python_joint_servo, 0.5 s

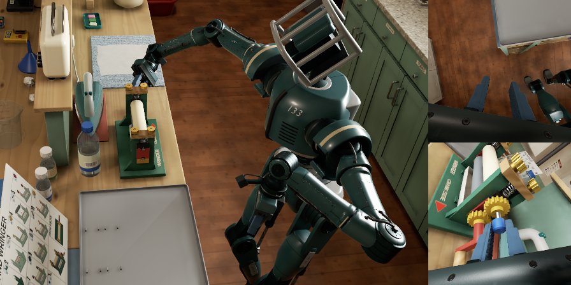R joints 55 83 -99 51 15 80 -8, 408 -562 987, 64 72 -27, 48 -11 87, 21. L joints 83 78 -62 136 -89 98 -158, 350 292 1127, 27 1 -96, -55 -82 -16, 34. Torso joints 468. Base. Camera 952 1141 2286, -36 -67 -65, -91 40 9
right.servo_j([0.961, 1.447, -1.721, 0.885, 0.269, 1.404, -0.143])
right.gripper.move(0.021)
left.servo_j([1.443, 1.358, -1.078, 2.375, -1.561, 1.711, -2.754])
left.gripper.move(0.034)
torso.move(0.468)
base.move(0.000, 0.000, 0.000)

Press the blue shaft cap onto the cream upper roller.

right.servo_j([0.971, 1.470, -1.712, 0.961, 0.252, 1.350, -0.136])
right.gripper.move(0.010)
